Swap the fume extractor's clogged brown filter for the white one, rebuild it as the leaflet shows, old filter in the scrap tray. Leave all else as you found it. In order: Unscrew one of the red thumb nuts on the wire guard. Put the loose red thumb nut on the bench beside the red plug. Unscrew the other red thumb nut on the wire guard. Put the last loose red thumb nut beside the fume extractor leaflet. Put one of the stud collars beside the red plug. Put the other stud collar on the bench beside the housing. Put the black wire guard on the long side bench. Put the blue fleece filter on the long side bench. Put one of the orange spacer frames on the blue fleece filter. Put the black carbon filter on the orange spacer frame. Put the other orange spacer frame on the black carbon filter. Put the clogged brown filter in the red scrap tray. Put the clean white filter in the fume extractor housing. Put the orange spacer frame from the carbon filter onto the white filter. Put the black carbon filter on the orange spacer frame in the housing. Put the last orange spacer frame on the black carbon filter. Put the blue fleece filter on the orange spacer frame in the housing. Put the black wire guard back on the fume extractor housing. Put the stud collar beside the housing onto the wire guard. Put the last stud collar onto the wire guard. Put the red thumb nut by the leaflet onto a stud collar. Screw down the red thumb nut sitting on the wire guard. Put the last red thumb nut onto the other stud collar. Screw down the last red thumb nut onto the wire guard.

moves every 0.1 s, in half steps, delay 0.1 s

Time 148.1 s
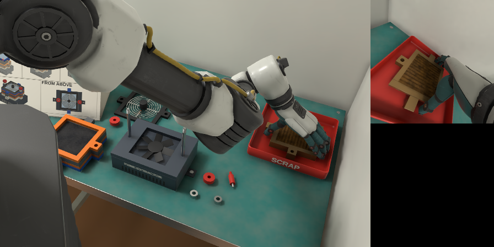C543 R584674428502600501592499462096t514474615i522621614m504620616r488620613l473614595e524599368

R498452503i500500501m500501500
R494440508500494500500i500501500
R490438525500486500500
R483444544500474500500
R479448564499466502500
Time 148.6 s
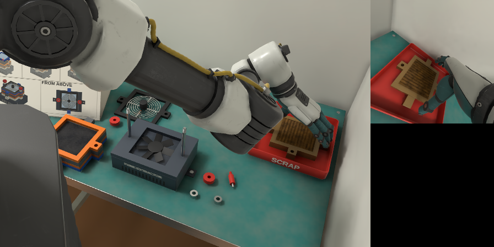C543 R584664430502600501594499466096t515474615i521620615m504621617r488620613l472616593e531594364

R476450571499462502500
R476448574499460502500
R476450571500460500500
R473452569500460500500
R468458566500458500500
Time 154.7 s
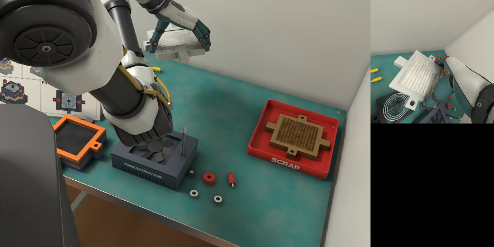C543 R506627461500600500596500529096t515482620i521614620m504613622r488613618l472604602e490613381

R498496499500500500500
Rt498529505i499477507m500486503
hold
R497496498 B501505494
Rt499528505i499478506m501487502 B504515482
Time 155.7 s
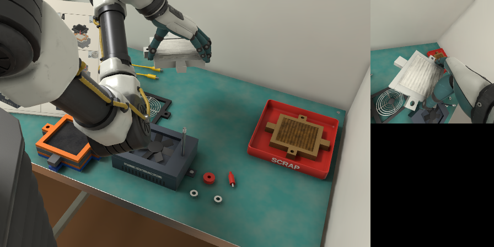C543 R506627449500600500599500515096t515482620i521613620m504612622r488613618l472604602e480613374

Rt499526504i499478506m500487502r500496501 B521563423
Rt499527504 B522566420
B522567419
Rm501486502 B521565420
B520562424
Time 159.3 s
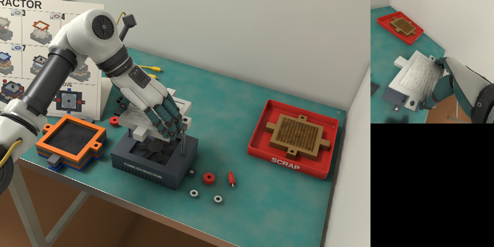C543 R493639405501600504592501462096t515482620i521613620m504612622r488613618l472604602e426616349

R497510500
R498506499
R498502499
hold
hold
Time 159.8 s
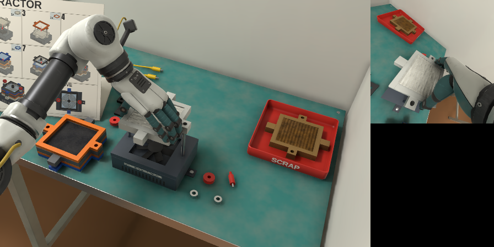C543 R493641405500600504592501462096t515482620i521613620m504612622r488613618l472604602e426616348

hold
hold
R497510500t498521504m500486503r501495502
R497526500
R496548499
R497560500
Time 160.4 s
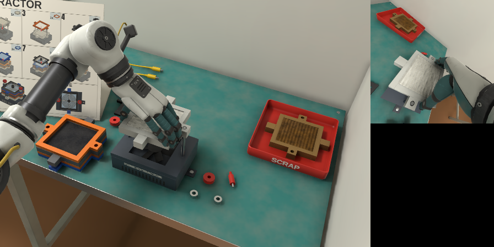C543 R493645405500600504592501461096t515482620i521613620m504612623r488612618l472604602e425616348

R497568500t498520504r500495502
R497564500
R497546500
R497528500t498515504i500485505m500491502r500496501
R497514500t499505502i500495502m500497501r500499500
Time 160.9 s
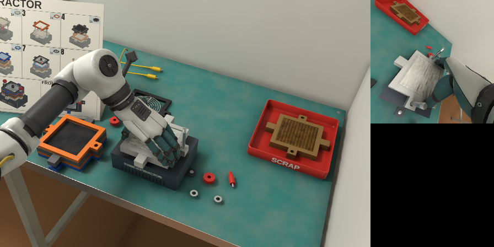C543 R493660405500600504592501461096t515481620i521613620m504612623r488612619l472604602e421618348

Rt500499499i500501499m500501499r500501499l500501499
R497500500t500497498i500503498m500503498r500504498l500503498
Rt501496497i500505496m500505496r500505496l500506496
Rt499493495i500508494m500509493r500508494l500510492
R498496499t498495496i500505496m500507495r500506496l500509493
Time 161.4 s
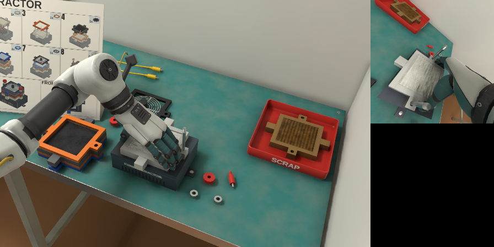C543 R493662405501600504592501461096t516477617i521617617m504616620r488616616l472608599e421618348

Rt499498498i500502499m500504498l499507494
hold
Rm500499500l500501499
R498498499t501500500
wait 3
R498480499
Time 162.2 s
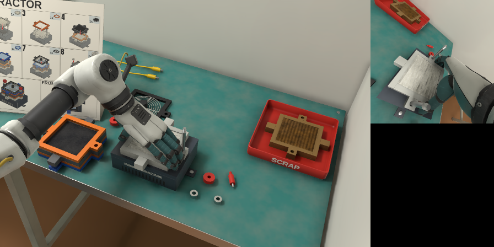C543 R493662405501600504592501462096t515474614i521620615m504620616r488621612l472616593e421618348

R498460499
R497434500
R494424498
R485428494500490500500
R473446486497480500500
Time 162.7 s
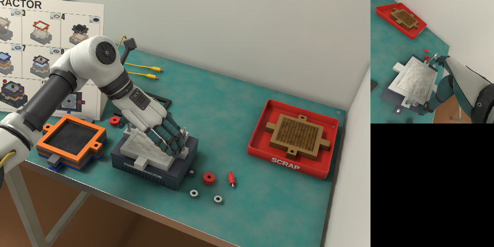C543 R492650405501600505592501462096t515474614i521620615m504620616r488621612l472616593e423618347

R462456478497470500500
R454458475497464500500
R450458474498460499500
R450458474498458499500
R450458474497458500500
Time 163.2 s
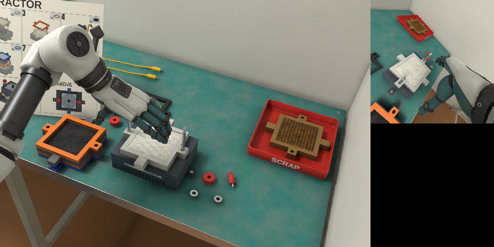C543 R482639399500600503599500489096t515474614i521620615m504620616r488621612l472616593e422619335

R452462478497460500500
R453468486497460500500
R454476492498460499500
R455484497500458500500
R456490503499460502500
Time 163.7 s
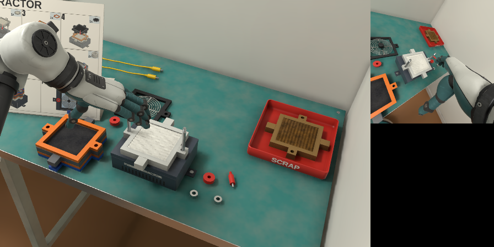C543 R471632395500600501597499525096t515474614i521620615m504620616r488621612l472616593e423617320

R459498513499460502500
R459504520500460500500
R463512525498460499500
R463518530500460500500
R465528539500460500500
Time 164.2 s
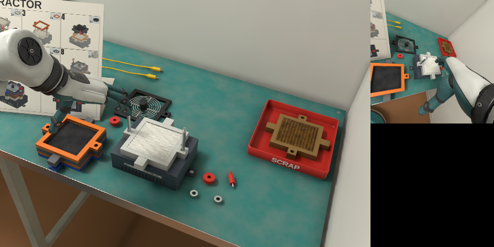C543 R462633398500600500583500556096t515474614i521620615m504620616r488621612l472616593e419617314

R467534543500460500500
R468538548500460500500
R470538550500460500500
R470540550500458500500
R471540548500460500500
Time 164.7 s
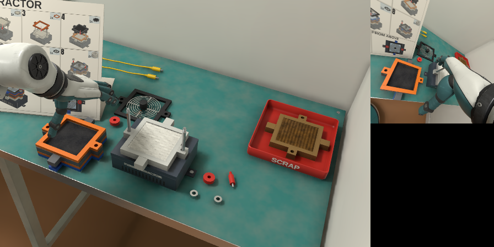C543 R454642409500600500558500581096t515474614i521620615m504620616r488621612l472616593e410621320

R475552539502468501500
R481562526502478501500
R489562512
R495546507
R499526502
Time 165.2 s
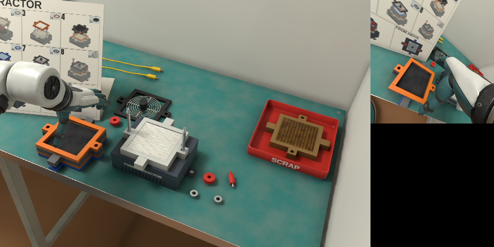C543 R449656416500600500540500592096t515474614i521620615m504620616r488621612l472616593e404623325

hold
R497500500
R497498500
hold
hold
R499508502
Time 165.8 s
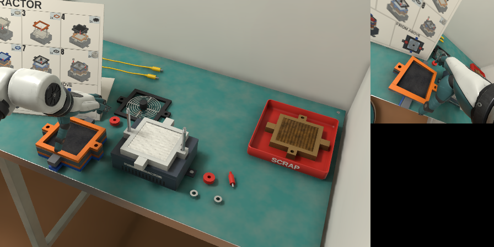C543 R449659416500600500540500592096t515474614i521620615m504620616r488621612l472616593e403624325

R499520502
R498534503
R498538503
R498536503
R499526502
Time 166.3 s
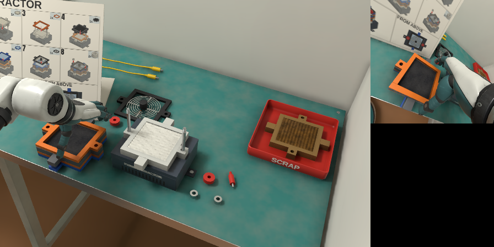C543 R449666416500600500540500592096t515474614i521620615m504620616r488621612l472616593e401624325

R499514502
R499506502t500503502i500493504m500495504r500494504l500495504
R497502500t500511507i500488507m500489508r500488508
R497502500t500509506i500497502m501500500r500494504
Rt500510504i500497501m500500499r500497502l499499501
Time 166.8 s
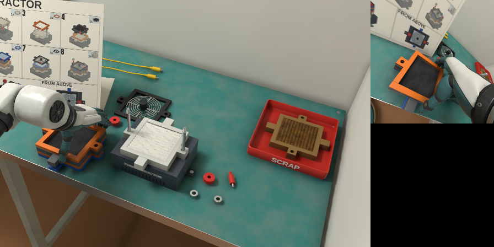C543 R449669416500600500540500592096t515478618i521613620m504614621r488614618l473610599e401624326

Rt501518505i500493502m500499498r500498500
Rt501524505i500487504m500494501r500495502
Rt501521504i499486504
Rt500523505i499482506m500493503r500494502l500498501
Rr500494502
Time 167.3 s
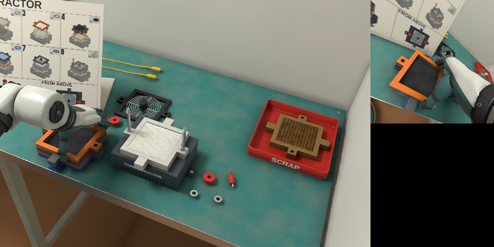C543 R449669416500600500540500592096t516483620i521614619m504614619r487613618l472610599e400624325

Rt499523505m500494502
R499502502i500484505
Rt499524505m500496501
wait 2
R499486502
R500466500
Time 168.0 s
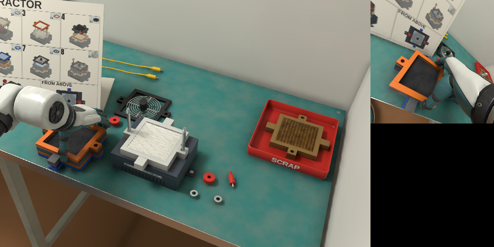C543 R449669417500600501540499592096t515483620i521613620m504613620r487613618l472607600e400624325

R499432502
R502404501t498523504i500483505r501494502
R512388501
R530390497
R555404492
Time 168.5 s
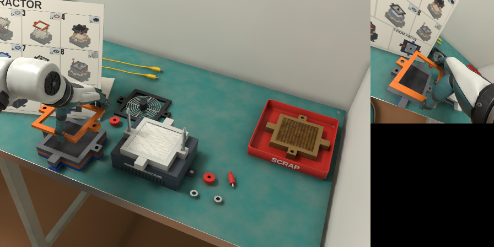C543 R451650416500600501540500591096t515483620i521613620m504614620r488613618l472607600e406623325

R577418489
R593434488500498500500
R598444487
R605460484
R608476484502500501500
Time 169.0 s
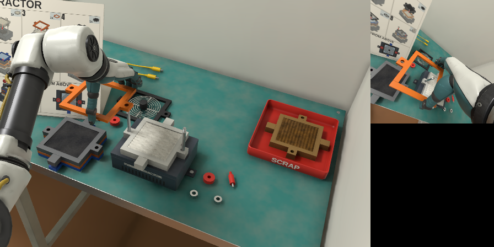C543 R472633413500600500539500592096t515483620i521613620m504614620r488613618l472607600e439607316

R609492485503500502500t498521504i500482505m501495501r500493502
R608506484
R592516485503502502500
R569520490
R538526495
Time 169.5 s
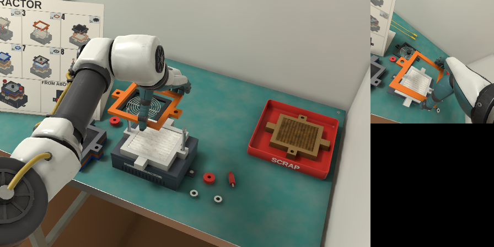C543 R498634409497600502540499592096t515483620i521613620m504614620r488613618l472607600e456587312

R513530499
R497522500
R497510500
hold
hold
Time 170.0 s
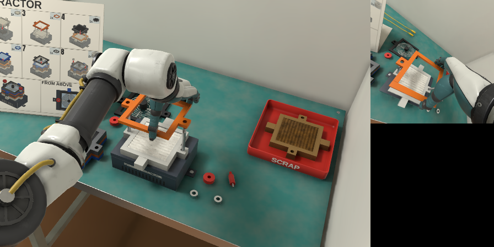C543 R501639408498600502540499592096t515483620i521613620m504614620r488613618l472607600e454591315

R497496500
hold
Rt498520504i499481506r501492503
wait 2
R496494499
hold
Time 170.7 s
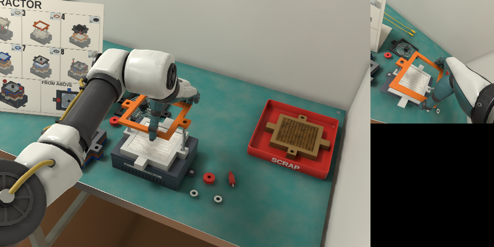C543 R501639408498600502540499592096t515482620i521613620m504613620r488612619l472607600e454591315

hold
hold
R499500502500498503500i499482505m500497501r500491503
R500504503500496503500
R499504504500498503500
